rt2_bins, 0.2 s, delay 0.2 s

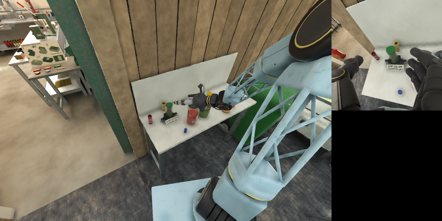R 650 -27 298, 65 56 -51, 45 -83 -34, 116, tips 0 -73 176, 30 66 178, 0 66 178, -30 66 178. Camera 20 192 877, 69 -10 -72, -14 -99 0

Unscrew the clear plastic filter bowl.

0 134 133 130 134 153 108 109 128 132 128 128 123 128 128 123 128 128 123 128
